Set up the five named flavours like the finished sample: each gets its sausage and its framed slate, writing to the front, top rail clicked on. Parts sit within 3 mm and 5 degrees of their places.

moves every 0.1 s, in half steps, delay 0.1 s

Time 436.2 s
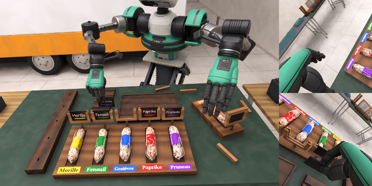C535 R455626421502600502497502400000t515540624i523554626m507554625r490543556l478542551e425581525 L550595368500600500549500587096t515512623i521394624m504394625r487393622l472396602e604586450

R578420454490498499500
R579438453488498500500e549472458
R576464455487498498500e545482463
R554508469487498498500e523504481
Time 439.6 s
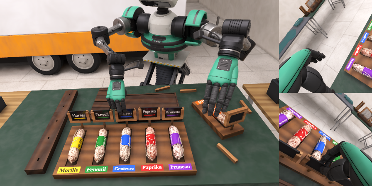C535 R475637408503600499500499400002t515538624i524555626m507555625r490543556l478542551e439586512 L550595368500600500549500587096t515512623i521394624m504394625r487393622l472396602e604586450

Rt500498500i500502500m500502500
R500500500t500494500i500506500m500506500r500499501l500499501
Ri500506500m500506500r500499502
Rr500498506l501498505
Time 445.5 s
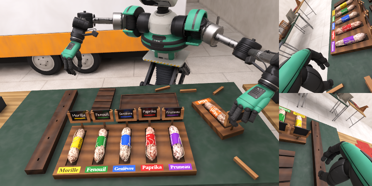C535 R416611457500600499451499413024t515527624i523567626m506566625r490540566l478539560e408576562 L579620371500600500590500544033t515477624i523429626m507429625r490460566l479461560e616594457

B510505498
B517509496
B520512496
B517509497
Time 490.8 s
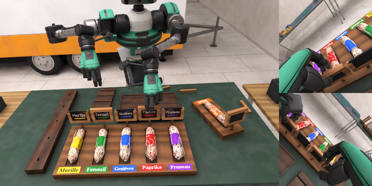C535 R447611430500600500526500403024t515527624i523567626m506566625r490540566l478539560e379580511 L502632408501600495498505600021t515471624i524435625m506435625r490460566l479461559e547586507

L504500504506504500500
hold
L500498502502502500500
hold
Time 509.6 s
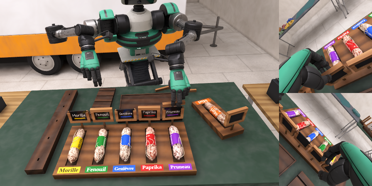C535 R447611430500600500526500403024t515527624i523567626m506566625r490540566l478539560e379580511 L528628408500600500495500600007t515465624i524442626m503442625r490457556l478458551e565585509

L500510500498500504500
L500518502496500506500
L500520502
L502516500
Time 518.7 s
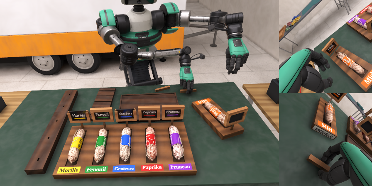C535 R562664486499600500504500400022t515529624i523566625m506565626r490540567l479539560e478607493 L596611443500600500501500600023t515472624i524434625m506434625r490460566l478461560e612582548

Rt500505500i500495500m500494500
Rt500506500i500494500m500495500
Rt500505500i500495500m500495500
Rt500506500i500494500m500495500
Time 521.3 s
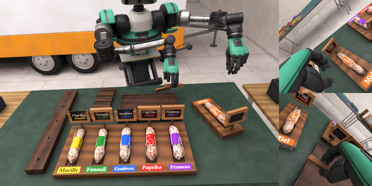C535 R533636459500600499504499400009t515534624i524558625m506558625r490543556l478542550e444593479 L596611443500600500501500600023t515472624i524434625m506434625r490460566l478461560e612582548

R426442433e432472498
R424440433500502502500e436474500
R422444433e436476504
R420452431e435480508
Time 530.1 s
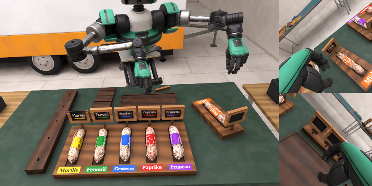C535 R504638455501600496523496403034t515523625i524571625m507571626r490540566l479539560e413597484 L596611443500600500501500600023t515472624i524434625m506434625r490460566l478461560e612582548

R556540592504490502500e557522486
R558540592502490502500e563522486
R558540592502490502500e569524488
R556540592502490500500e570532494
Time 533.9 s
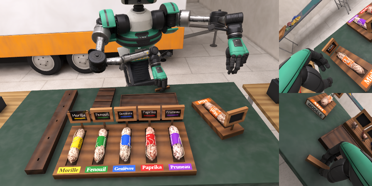C535 R525664493500600500537500407008t515534625i524557626m506558625r491540559l479540554e435612484 L596611443500600500501500600023t515472624i524434625m506434625r490460566l478461560e612582548

R489468491e491478491
R471452476500502500500i497487495r499501499l500501499
R445450454500504500500
R424454437500506500500
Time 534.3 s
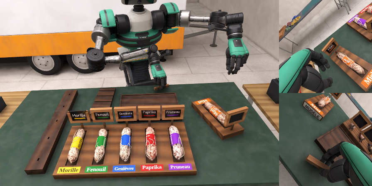C535 R521657490500600500536500407008t515534625i524557626m506558625r490541557l478541552e429607482 L596611443500600500501500600023t515472624i524434625m506434625r490460566l478461560e612582548

R414456431500508498500r500501499l500501499e397460516
R414458433502508498500e400460524
R416458433502508500500e406460530
R418460433500506500500e414464537
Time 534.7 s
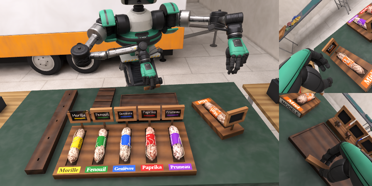C535 R504649476501600500531500405008t515534625i523557626m506558625r490542556l478542551e408599487 L596611443500600500501500600023t515472624i524434625m506434625r490460566l478461560e612582548

R418458431500508500500
R416460433500508500500
R416458433500508500500
R416458431500506500500
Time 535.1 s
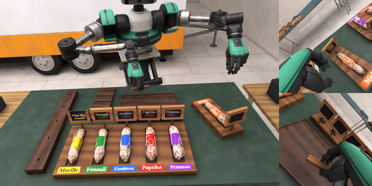C535 R488641462501600500526500404008t515534625i523557626m506558625r490542556l478542551e393593496 L596611443500600500501500600023t515472624i524434625m506434625r490460566l478461560e612582548

R416458431500506500500
R418458433500508500500
R418458433500508498500
R418458433500508498500
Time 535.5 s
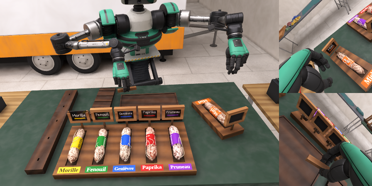C535 R471633448501600500522500402008t515534625i523557626m506558625r490542556l478542551e384589504 L596611443500600500501500600023t515472624i524434625m506434625r490460566l478461560e612582548

R416460433500508500500
R416460433500508500500
R416460433500506500500e487482517
R418458433498506498500
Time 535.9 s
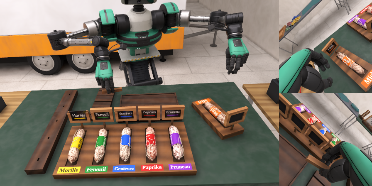C535 R454625434501600500516500401008t515534625i523557626m506558625r490542556l478542551e380586509 L596611443500600500501500600023t515472624i524434625m506434625r490460566l478461560e612582548

R418458433498508500500
R418462433500508500500
R418462433500508500500
R422486435498508500500
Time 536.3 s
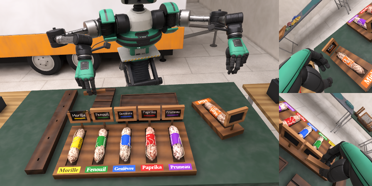C535 R438617420502600500512499401008t515534625i523557626m506558625r490542556l478542551e380584509 L596611443500600500501500600023t515472624i524434625m506434625r490460566l478461560e612582548

R427522441498510500500t502524490m500490495r500501499
R447556457498510500500
R471568476498508500500
R493556492
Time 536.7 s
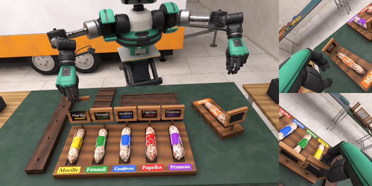C535 R425622409502600499505499400008t514534625i523557626m507558625r490543556l478542551e381586508 L596611443500600500501500600023t515472624i524434625m506434625r490460566l478461560e612582548

R500528500
hold
hold
hold
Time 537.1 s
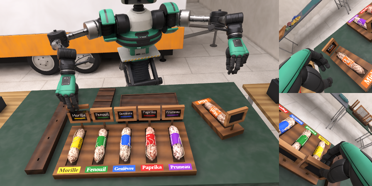C535 R425628408502600498504498400008t514534624i523557626m507558625r490543555l478542551e381587508 L596611443500600500501500600023t515472624i524434625m506434625r490460566l478461560e612582548

R498504500500504500500
R496506500498508502500
R494508500498510504500
R494506502498510504500
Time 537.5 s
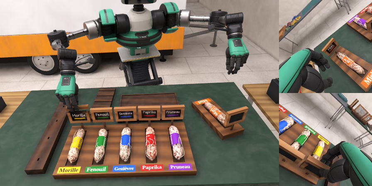C535 R424629408501600497501497400008t514534624i523557626m507558625r490543555l478542551e381587508 L596611443500600500501500600023t515472624i524434625m506434625r490460566l478461560e612582548

R496504502
hold
R500500500500502500500
hold
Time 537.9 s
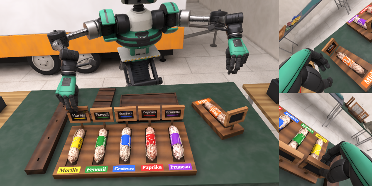C535 R423630408500600497497497400008t514534624i523557626m507558625r490543555l478542551e381588508 L596611443500600500501500600023t515472624i524434625m506434625r490460566l478461560e612582548

hold
hold
R500504500
R500512500500498502500t504524491m499489495
R500516500
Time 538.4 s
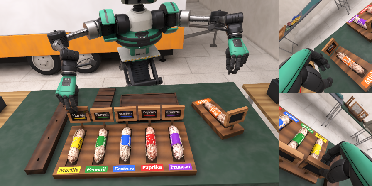C535 R424630408500600497497497400008t514534624i523557626m507558625r490543555l478542551e381588508 L596611443500600500501500600023t515472624i524434625m506434625r490460566l478461560e612582548

R500512500
R500506502
hold
hold
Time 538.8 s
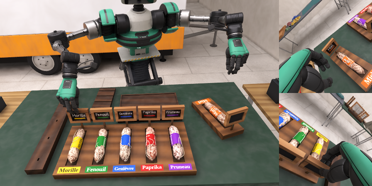C535 R424632408499600497497497400008t514534625i523557626m507558625r490543555l478542551e381588508 L596611443500600500501500600023t515472624i524434625m506434625r490460566l478461560e612582548

R500500500
hold
Rt505534484i497481491m498484491r500500501l500499501
R502500502t507542477i496477488m498480488
R502504502i494478489
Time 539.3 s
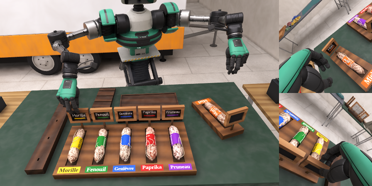C535 R424633409499600497497497400008t514534625i526556625m504558625r490543556l478542551e381588508 L596611443500600500501500600023t515472624i524434625m506434625r490460566l478461560e612582548

R500512502t507543476m501480489l501500499
R500520500r500500499
R500526500
R500530500
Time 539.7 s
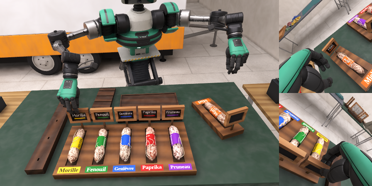C535 R424633409499600496498496400007t513535624i523557625m505558625r490543556l478542551e381588508 L596611444500600500501500600023t515472624i524434625m506434625r490460566l478461560e612582548

hold
R498522500
R496512500
R498502500
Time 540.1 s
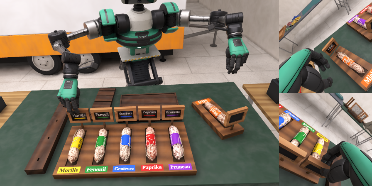C535 R424633409499600496498496400007t513535624i523557625m505558625r490543556l478542550e381589508 L596611444500600500501500600023t515472624i524434625m506434625r490460566l478461560e612582548

R498494500
R500488502502498500500
hold
hold
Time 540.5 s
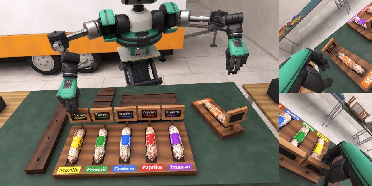C535 R424632409499600497498497400007t513535624i523557625m505558625r490543556l478542550e381588508 L596611443500600500501500600023t515472624i524434625m506434625r490460566l478461560e612582548

hold
hold
hold
hold
R500502500496502500500
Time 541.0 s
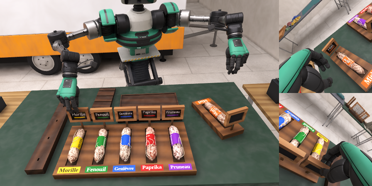C535 R424632409499600497498497400007t513535624i523557625m505558625r490543556l478542550e381588508 L596611443500600500501500600023t515472624i524434625m506434625r490460566l478461560e612582548

R502504500494502500500
R502506502492502501500
R502504500492500501500t505534484i498483493m500484492
Rt502512496i499494498m500494498
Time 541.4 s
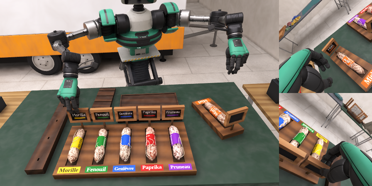C535 R424633409499600493497493400007t513535624i523557625m505558625r490543556l478542550e380588510 L596611443500600500501500600023t515472624i524434625m506434625r490460566l478461560e612582548

R500500500498500500500t500499500i499500500m501500500
Rt500499500i499501500m501501500
Rt500499500i499502500m500502500
Rt500499499i499502499m500502499
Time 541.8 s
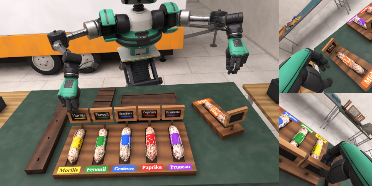C535 R424633409499600492497492400012t513532625i523559626m505560626r490543556l478542550e379588510 L596611443500600500501500600023t515472624i524434625m506434625r490460566l478461560e612582548

Rt501495499i500505499m500505499r500499502l500499501
Ri501505500m501506500l500499503
Rt502497500m501503500r500498506l500498506
Rr500499504
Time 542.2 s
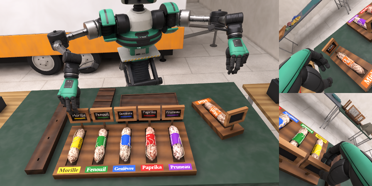C535 R424633409499600492497492400022t514528624i523564625m505565625r490542558l478540553e379589510 L596611443500600500501500600023t515472624i524434625m506434625r490460566l478461560e612582548

Rt501501501l500500502
Rr500500502l501500502
hold
Rr500500502
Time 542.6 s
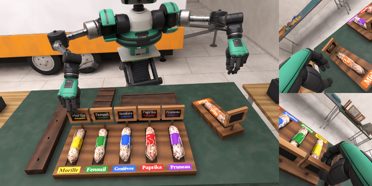C535 R424633409499600492497492400021t515529625i523564626m506565625r490541563l479539558e379589510 L596611443500600500501500600023t515472624i524434625m506434625r490460566l478461560e612582548

Rr500500502l500500502
hold
R500490500i500501500r500500502
R500472500
R516456501t500499500i500502500m500501500e504488492
R540450500e515486477
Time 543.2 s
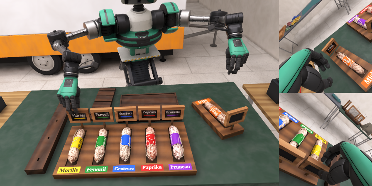C535 R424629408499600492497492400022t515529625i523565626m506565625r490541565l479539559e380587509 L596611443500600500501500600023t515472624i524434625m506434625r490460566l478461560e612582548

R572450500e528488462
R594456500502500500500
R608462499
R612468499504498500500
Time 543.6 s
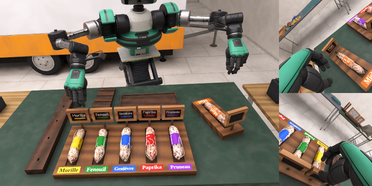C535 R439620409499600492497492400024t515528625i523567626m506566625r490541565l479539559e387586501 L596611443500600500501500600023t515472624i524434625m506434625r490460566l478461560e612582548

R612472499
R612478499e567490446
R614486499502500500500e571488450
R616492499e577490453
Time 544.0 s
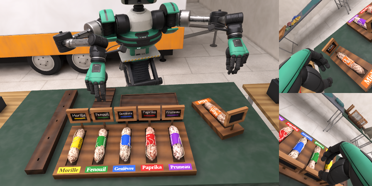C535 R462616408499600494498494400024t515528625i523567626m506566625r490541565l479539559e400584490 L596611443500600500501500600023t515472624i524434625m506434625r490460566l478461560e612582548

R616496499e583494457
R616500499502498498500e587496461
R614504499e588496467
R614512499502498500500e594498472
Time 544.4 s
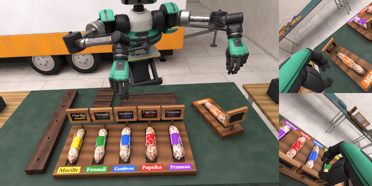C535 R485615408500600497499497400024t515528625i523567626m506566625r490541565l479539559e418583482 L596611443500600500501500600023t515472624i524434625m506434625r490460566l478461560e612582548

R614516499502500500500e600498478
R614522499e601500486
R612526499
R610532499500498500500
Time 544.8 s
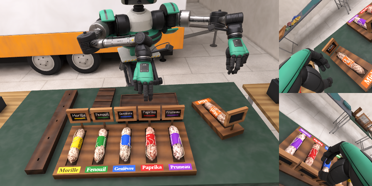C535 R508619408499600499499499400024t515528625i523567626m506566625r490541565l479539559e438583478 L596611443500600500501500600023t515472624i524434625m506434625r490460566l478461560e612582548

R598532498502498498500
R582528499
R554520499
R526510500
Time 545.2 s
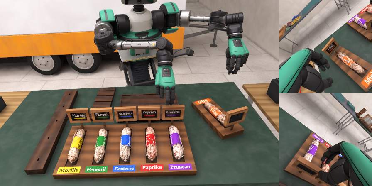C535 R527625409500600500500500400024t515528625i523567626m506566625r490541566l479539559e456585480 L596611443500600500501500600023t515472624i524434625m506434625r490460566l478461560e612582548

hold
R498498500
hold
hold
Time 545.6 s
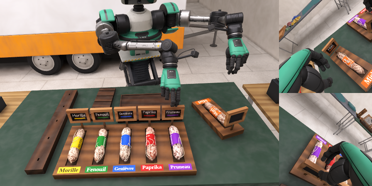C535 R529626408500600500500500400024t515528625i523567626m506566625r490541566l479539559e457585480 L596611443500600500501500600023t515472624i524434625m506434625r490460566l478461560e612582548

R496508502504498500500
R492518503508496499500
R492526503508496499500
R496524502
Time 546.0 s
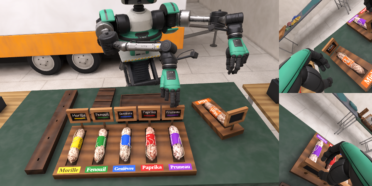C535 R528628409501600503501503400024t515528625i523567626m506566625r490541566l479539559e456586480 L596611443500600500501500600023t515472624i524434625m506434625r490460566l478461560e612582548

R500516502
hold
hold
Rt500504500i500497500m500498500
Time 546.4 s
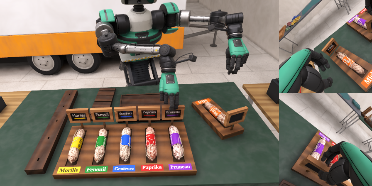C535 R528631409501600504502504400024t515528625i523567626m506566625r490541566l479539559e455587480 L596611443500600500501500600023t515472624i524434625m506434625r490460566l478461560e612582548

R498500500t500506500i500494500m500496500
Rt500506500
Rt500506500i500494500m500496501
Rt500505500i500494500m500496501
